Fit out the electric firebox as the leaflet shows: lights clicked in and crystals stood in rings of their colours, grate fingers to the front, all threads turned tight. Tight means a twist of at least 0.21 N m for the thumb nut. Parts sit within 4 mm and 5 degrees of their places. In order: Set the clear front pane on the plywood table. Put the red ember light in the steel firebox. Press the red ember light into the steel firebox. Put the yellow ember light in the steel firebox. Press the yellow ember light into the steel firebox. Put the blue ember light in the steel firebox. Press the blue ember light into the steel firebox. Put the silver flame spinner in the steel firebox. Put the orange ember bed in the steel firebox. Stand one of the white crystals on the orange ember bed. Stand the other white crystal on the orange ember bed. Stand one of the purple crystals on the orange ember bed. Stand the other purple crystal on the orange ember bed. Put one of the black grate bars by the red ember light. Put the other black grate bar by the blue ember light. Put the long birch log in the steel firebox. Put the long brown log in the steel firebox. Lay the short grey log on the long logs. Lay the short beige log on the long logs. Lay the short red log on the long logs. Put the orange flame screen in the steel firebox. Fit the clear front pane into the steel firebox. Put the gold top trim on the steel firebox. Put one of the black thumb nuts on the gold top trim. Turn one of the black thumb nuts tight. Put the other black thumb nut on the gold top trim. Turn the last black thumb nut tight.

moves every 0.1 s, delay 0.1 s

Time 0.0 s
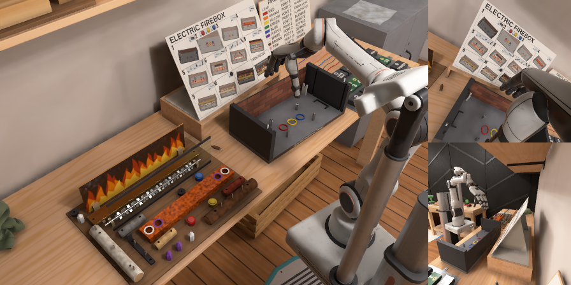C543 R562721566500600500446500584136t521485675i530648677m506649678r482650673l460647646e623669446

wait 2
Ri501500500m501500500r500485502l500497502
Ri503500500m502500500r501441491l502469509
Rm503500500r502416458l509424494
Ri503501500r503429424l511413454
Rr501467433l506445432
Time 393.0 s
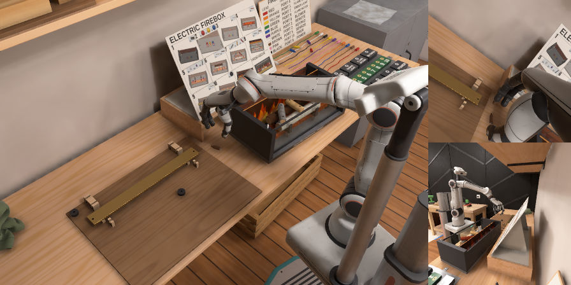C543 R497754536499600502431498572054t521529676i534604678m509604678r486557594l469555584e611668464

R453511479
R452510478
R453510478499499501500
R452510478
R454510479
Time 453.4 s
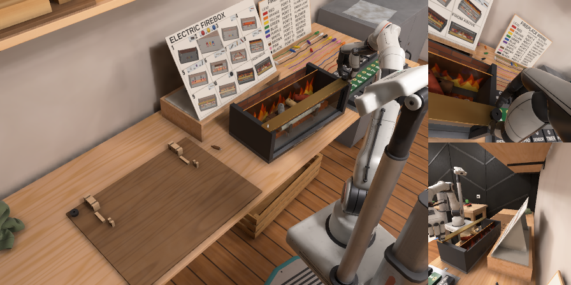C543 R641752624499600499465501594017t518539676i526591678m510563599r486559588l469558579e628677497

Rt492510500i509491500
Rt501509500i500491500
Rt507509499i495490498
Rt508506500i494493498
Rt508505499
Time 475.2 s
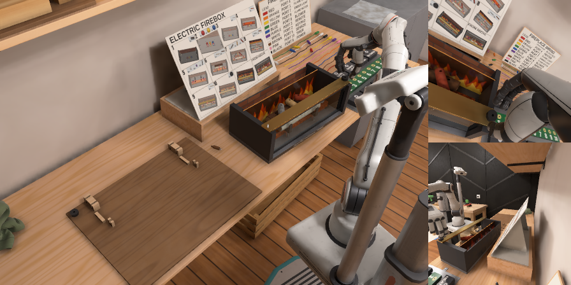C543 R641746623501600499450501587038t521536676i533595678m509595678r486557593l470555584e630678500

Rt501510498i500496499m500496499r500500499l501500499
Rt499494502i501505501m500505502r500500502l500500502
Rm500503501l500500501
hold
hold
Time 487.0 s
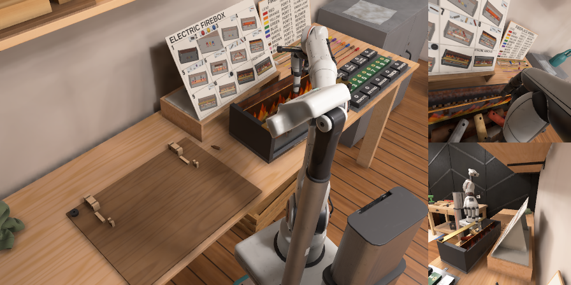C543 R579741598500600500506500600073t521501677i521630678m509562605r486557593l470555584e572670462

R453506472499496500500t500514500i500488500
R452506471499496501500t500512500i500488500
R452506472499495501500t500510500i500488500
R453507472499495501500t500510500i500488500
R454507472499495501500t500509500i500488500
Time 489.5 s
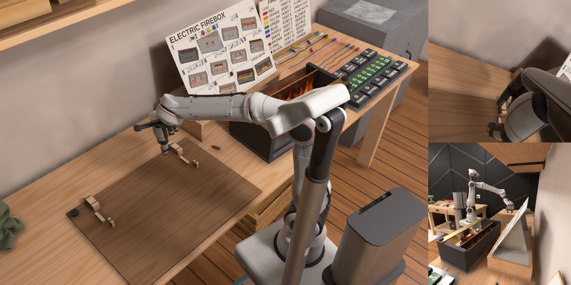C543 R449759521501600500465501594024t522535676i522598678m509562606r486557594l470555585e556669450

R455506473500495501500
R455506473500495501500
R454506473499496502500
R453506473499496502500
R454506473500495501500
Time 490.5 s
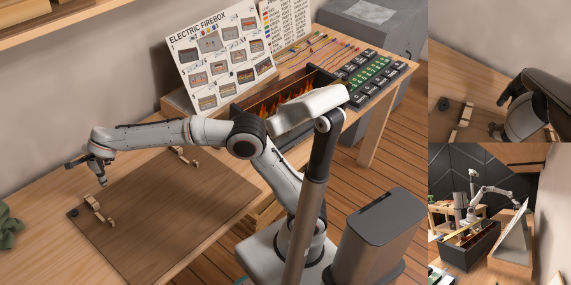C543 R397767490501600499449501586024t522535676i522598678m509562606r486557594l470555585e519685450

R457517475500496502500
R464523479500496502500
R470529482500497502500
R483529491
R494525497
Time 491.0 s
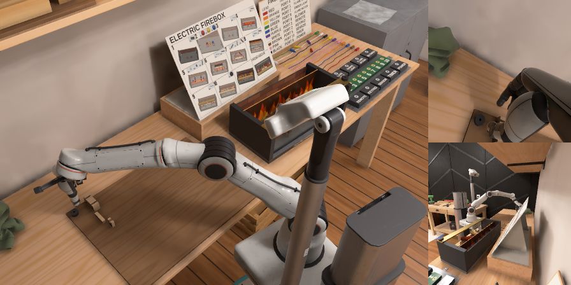C543 R375779477502600500444501583024t522535676i522598678m509562606r486557594l470555585e500702447

R499513500
hold
hold
hold
hold
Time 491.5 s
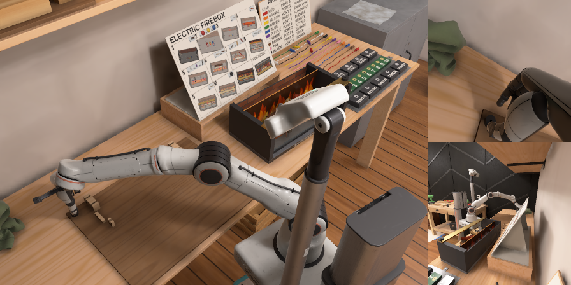C543 R373786476500600500443501582024t522535676i522598678m509562606r486557594l470555585e498705446

R502499500500499500500
R503500499t500501500
R504502497t500509499i500493499m500500498r500500499l500500498
R505504495500499500500t500502500i500499500m499500500r500500501l501500500
R505506495t500507499i500494499m500500499r500500499l501500499
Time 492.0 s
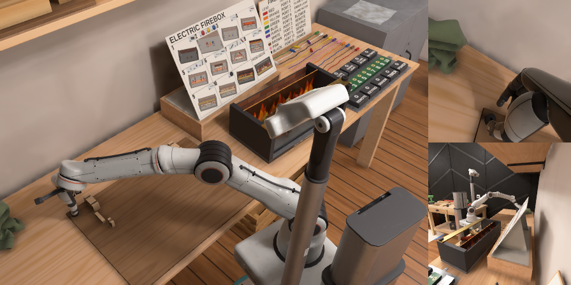C543 R374787475500600499443501582018t522539676i522595677m509562605r486557593l469555584e499704446

R504507496500499500500t501516496i502484496m500500496r500501497l501501497
R503507498t500502500i500498500m500501500r500501500l500500501
R503507499t499493502i499506502m500500502r500500501
R502508500t499488503l500500502
R501506500i499505501
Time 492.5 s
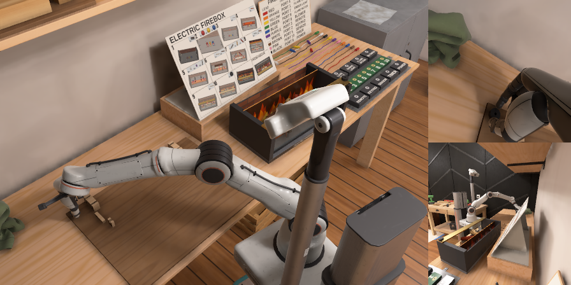C543 R375792474501600499442501581015t521541676i522593678m509562605r486557593l470555585e500703446

R501502500t500498500
hold
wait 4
R503498500
hold
hold
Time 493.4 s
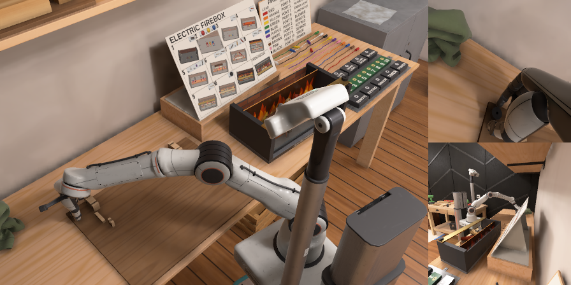C543 R376793474501600499441501581020t521538677i522595678m509562606r486557593l470556584e499704446

hold
R501499500t500504500i499497500
Rt500506500i500495500
Ri500495500
Rt500505500i500494500
Rt500500499i500498500
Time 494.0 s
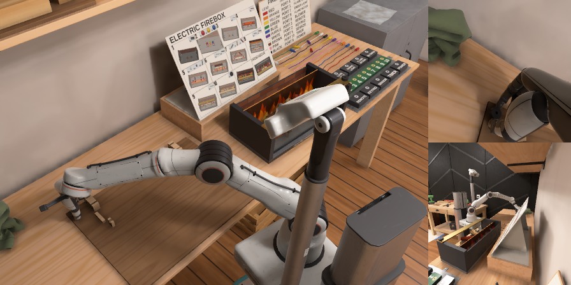C543 R376793474501600499442501581013t521542677i522592678m509562606r486557593l470556584e499704446

Rt500503499i500495499m500500499
Rt500507498i501492497m500500495r500500496l500500496
Rt501509498i501491497l501501496
R501497500t501510498m500500495r500500496
R502492501m500500495r500500496l501501496
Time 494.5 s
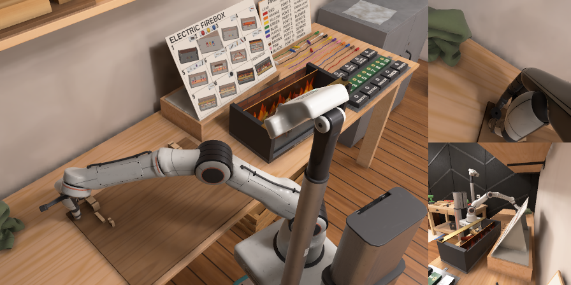C543 R376793474501600499442501581011t521543676i522589678m509562602r486557590l470556581e499704446

R503485502i501492498r500500496
R505479506t500510498m500500496r500501496l500501497
R508475513500499500500i501491498m500500496r500501496l500501497
R515474525m500500496r500501496l500501497
R522472536500499500500m500500496r499501496l500501497
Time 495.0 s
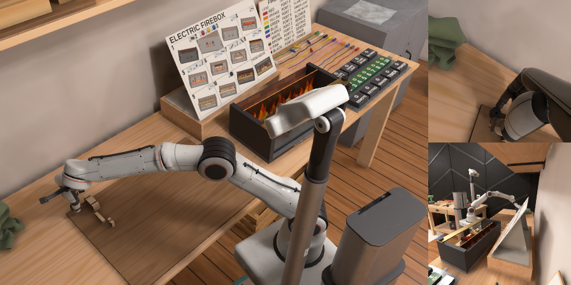C543 R377785477500600500441501581011t521544677i522589678m510562595r486558585l470558577e502700447

R526476543500498500500m500500496l500501497
R527480544m500501497r499502498
R528484546500499500500
R529485545500499500500m499502499r500502499
R531486543500499500500
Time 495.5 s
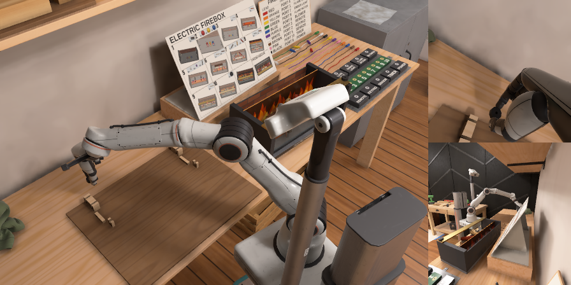C543 R390774500500600499439501579011t521544677i522589678m510563590r486560580l469559573e514689455

R534485542500499500500
R538485540500499500500
R540485536
R543485533500499499500
R544485530
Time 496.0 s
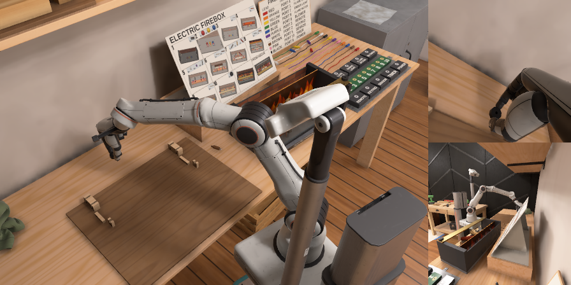C543 R409767523500600499437501578012t521544677i522590678m509564589r486560580l469559572e527681461

R547485528
R548486524500499500500
R549486521
R549486520
R550486520500500499500
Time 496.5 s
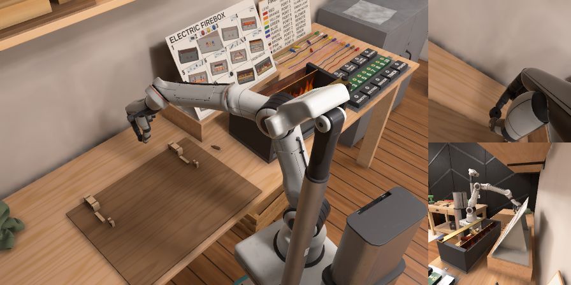C543 R434759537500600499436501577012t521544677i522590678m509564589r486560580l469559572e544674460

R552486520
R551486517500499499500
R551487515
R552487513
R554487511
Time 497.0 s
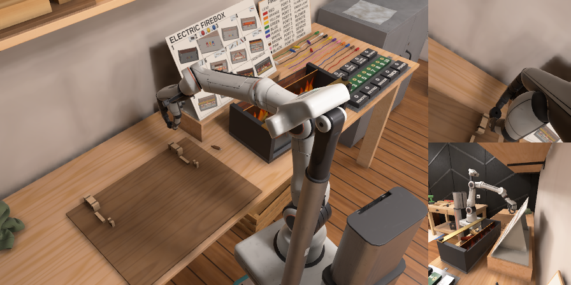C543 R461752548499600499435500576012t521544677i522590678m509564589r486560580l469559572e559669455

R553488508
R555488506
R554488502
R554488500
R553490498
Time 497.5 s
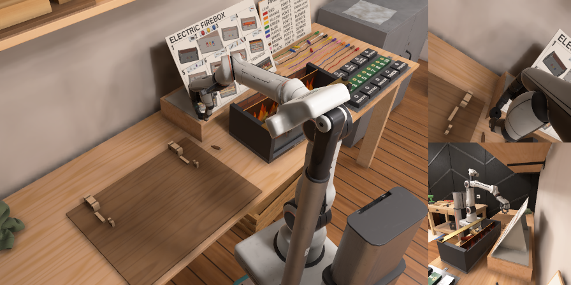C543 R491746552499600499435500576012t521544677i522590678m509564589r486560580l469559572e571668443

R555490496
R554490495
R554490495
R554492495499499498500
R554493495
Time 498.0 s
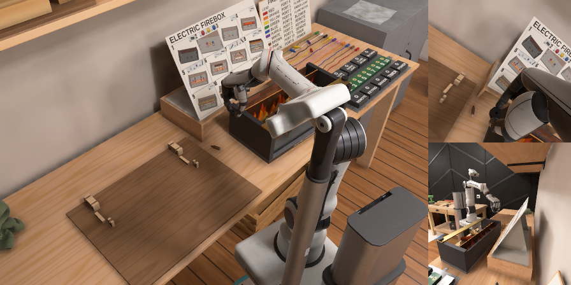C543 R521741550499600500435500576012t521544677i522590678m509564589r486560580l469559572e575669430

R552497495
R550502496
R538508497
R525514498
R515518499
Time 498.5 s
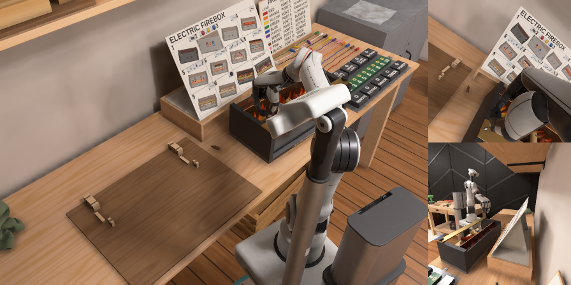C543 R547740548499600500434500575012t521544677i522590678m509564589r486560580l469559572e570670424

R507519500
R503513500
hold
hold
hold
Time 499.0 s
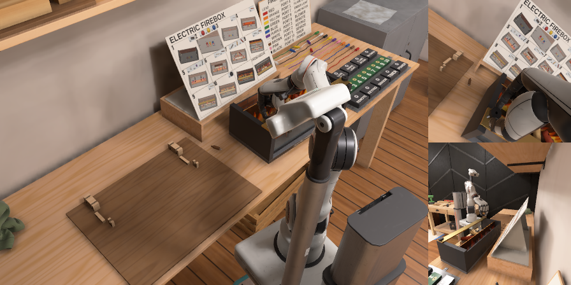C543 R551748547501600499434501575012t521544677i522590678m509564589r486560580l469559572e569670425

hold
hold
R499500500
R499501500
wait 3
R500500499500500501500
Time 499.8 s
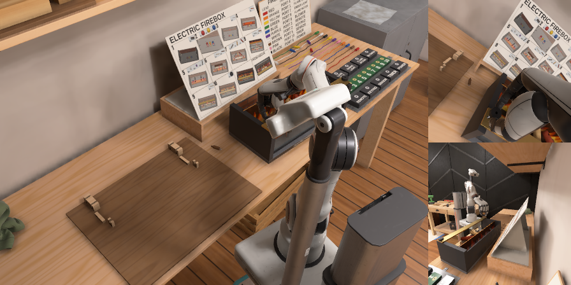C543 R551748548501600499434502575012t521544677i522590678m509564589r486560580l469559572e570670425

R501501498500500502500
R501502497500500503500
R501502497500500504500
R500502498
R500503499
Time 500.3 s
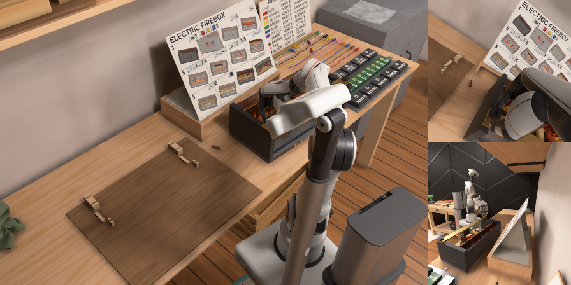C543 R551749546496600499434498575012t521544677i522590678m509564589r486560580l469559572e569670424

R500504499
R500504500
R501503500
R501502500
R500502500
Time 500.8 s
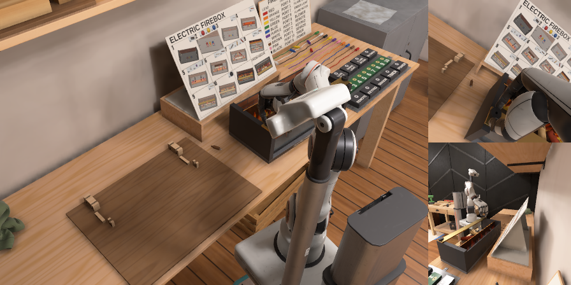C543 R551751546496600499434498575012t521544677i522590678m509564589r486560580l469559572e569670425

R500502500
R500502500
hold
R500501499
R500502500
R500500500
hold
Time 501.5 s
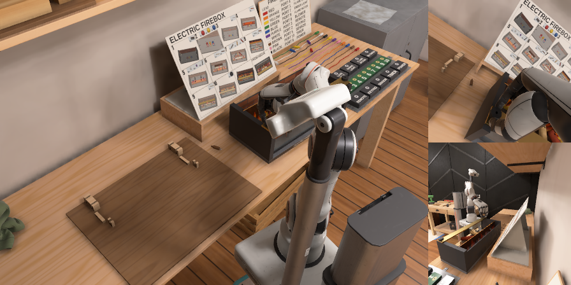C543 R551752546496600499434498575012t521544677i521590678m509564589r486560580l469559572e569670425

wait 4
Ri501491498
Rt500502499i500498499m500500502r500499502l500500501
Rt500495500i500505500m500500503r500499503l500499502
Rt497496500i502504500m500499504r500499504l501499503
Rt491498500i509502500m500499504l501499503
Rt484504500i515496500m500500503r500500503l501500503
Rt483509500i517492500m500500503
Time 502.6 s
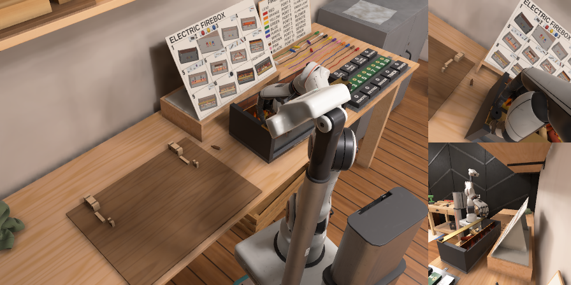C543 R551752546496600499434498575017t515541676i527593678m509563594r486559584l469558576e569670425

Rt489510500i511491500r500500502
Rt498509500i503491499m500500502l500499501
Rt505509499i496491498r500499502
Rt507509499i494491498m500500501l501500501
Rt507505500i495494499m500500501l501500501
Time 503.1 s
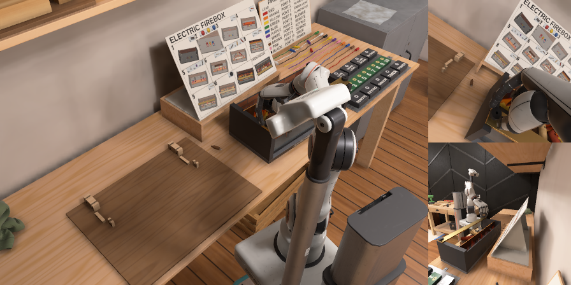C543 R551752546496600499434498575000t504553676i539582678m509564597r486559587l469557578e569670425

Rt507503500
Rt508503500i495496498
Rt510503499i494496498m500500501
Rt511503498i492496497r500500501l500500501
Rt512504498i492495498
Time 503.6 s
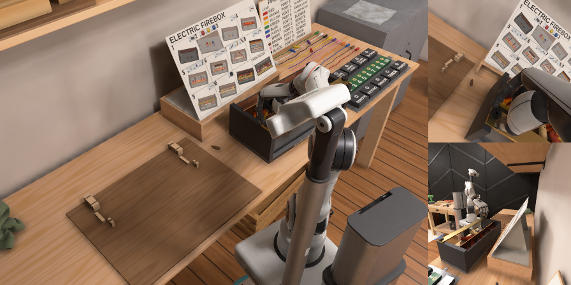C543 R551752546496600499434498575004t508549677i534586679m509564598r486558588l470557579e569670425

Rt512505498i492494498
Rt511507498i493494498
Rt509508498
Rt504499500i497502500
Rt502496500i499505500
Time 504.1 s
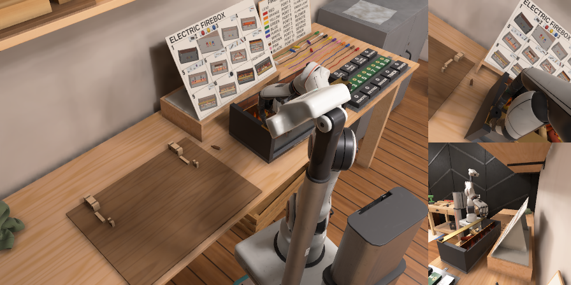C543 R551752546496600499434498575011t520544677i522589679m509564599r486558589l469557580e569670425

Ri500505500
Rt494498499i506503499
Rt487502500i513499500
Rt482507500i517494500
Rt485509500i514492500
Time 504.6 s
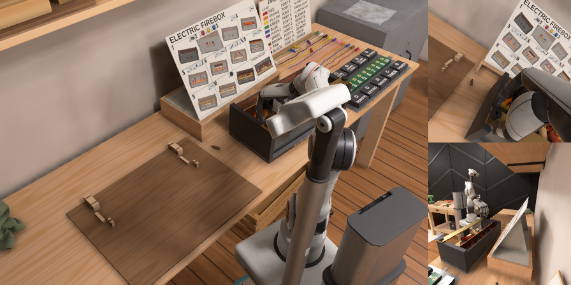C543 R551752546496600499434498575015t511542677i532593678m509564599r486558589l469557580e569670425

Rt494509499i506491499
Rt502510499i498491499
Rt507510499i494490498
Rt508506500i495493499
Ri496495499
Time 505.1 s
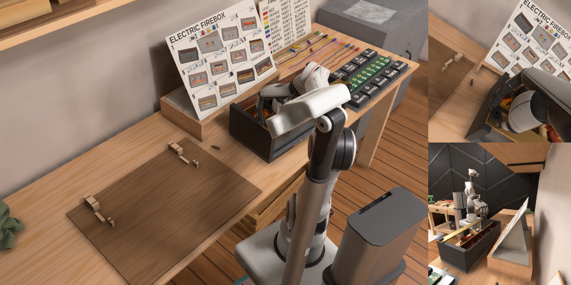C543 R551752546496600499434498575000t504553677i539582678m509564599r486558589l469557580e569670425

Rt508503499i495496498
Rt510502499i494496498
Rt511502499i493496498
Rt512503499i492496498
Rt513505498i492495497
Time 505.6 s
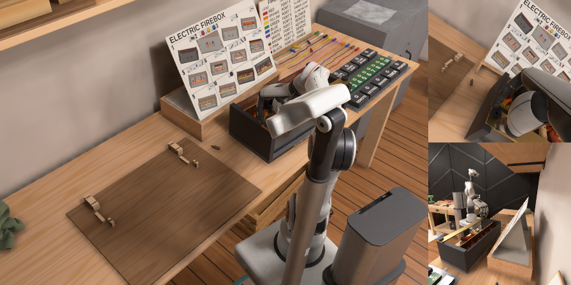C543 R551752546496600499434498575006t509548677i532586679m509564599r486558589l469557580e569670425

Rt513507498i493494497
Rt511508498i495493498
R500499499t506499500i497501500
Rt503497499i498504500
Rt502495500i500505500
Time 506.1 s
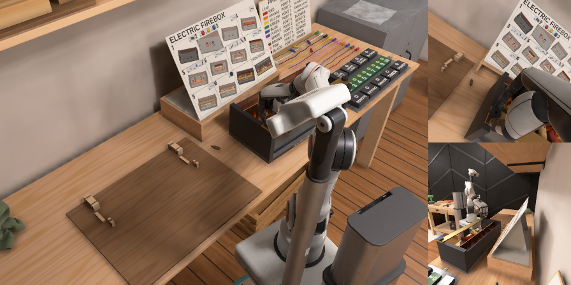C543 R551752546496600499434498575012t520544677i522590678m509564599r486558589l469557580e569670425

Rt497497500i503503500
Rt489500500i510500500
Rt483506500i515495500
Rt483509500i516491500
Rt491510500i510491500
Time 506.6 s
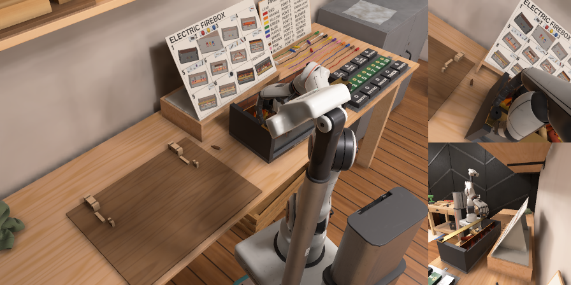C543 R551752546496600499434498575013t507543677i535591679m509564599r486558589l469557580e569670425

Rt500509499i502491499
Rt506510499i495491498
Rt508509499i494491498
Rt507504500i495494498
Rt508503500i495494498
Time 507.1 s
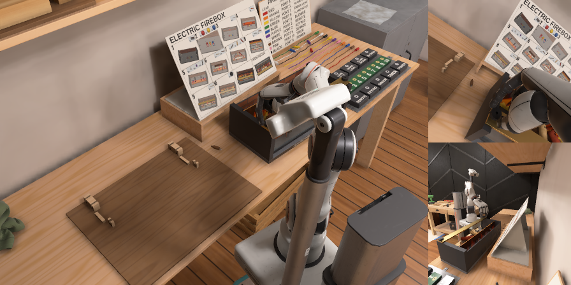C543 R551752546496600499434498575000t503553676i539583679m509564599r486558589l469557580e569670425

Rt509503499i494495497
Rt510503499i493495498
Rt511503498i492495497
Rt512504498i492494497
Rt512505498i493494497
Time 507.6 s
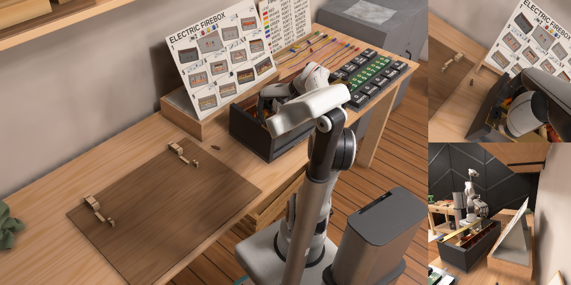C543 R551752546496600499434498575007t512547677i530588679m509564599r486558589l469557580e569670425

Rt510507498i494493498
Rt508508498
Rt503498500i497502500
Rt502495500i499505500
Rt499495500i501505500
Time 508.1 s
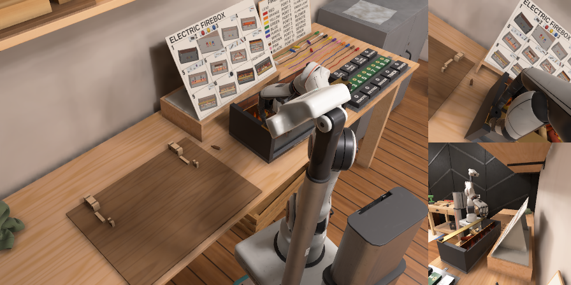C543 R551752546496600499434498575012t520544677i522590678m509564599r486558589l469557580e569670425

Rt492498500i507502500
Rt485503500i514497500
Rt483508500i517492500
Rt487510500i512491500
Rt496510499i504492499
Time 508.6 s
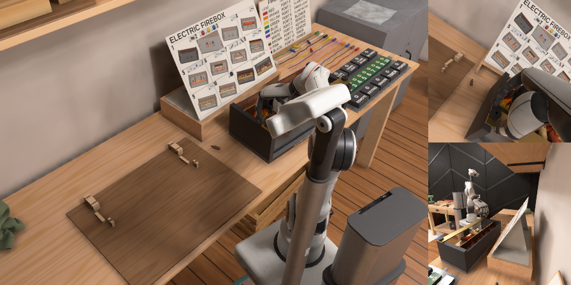C543 R551752546496600499434498575010t504545677i539588679m509564599r486558589l469557580e569670425

Rt504510499i497491498
Rt508509499i495491498
Rt507504500i495494499
Rt507503500
Rt508502500i495496498
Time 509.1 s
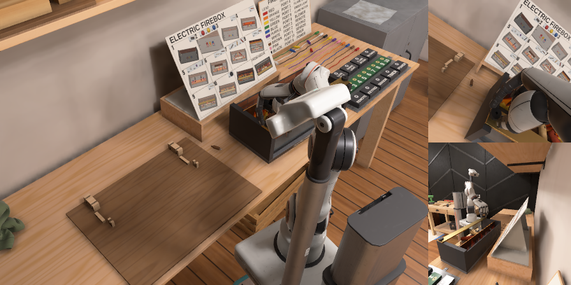C543 R551752546496600499434498575000t504553677i538582678m509564599r486558589l469557580e569670425

Rt510502499i494496498
Rt511502499i493496498
Rt512503498i492496497
Rt512505498i492495497
Rt512507498i493494498
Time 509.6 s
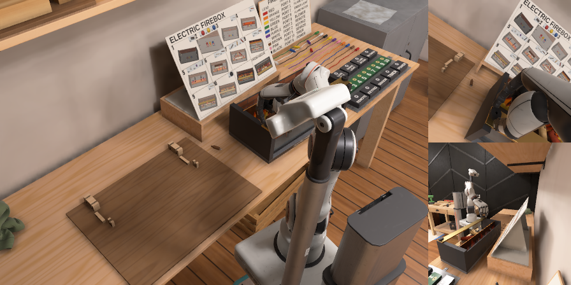C543 R551752546496600499434498575008t512546677i529588678m509564599r486558589l469557580e569670425

Rt510508498i495493498
Rt505499500i497501500
Rt503496500i499504500
Rt502496500i500505500
Rt496497500i504503500
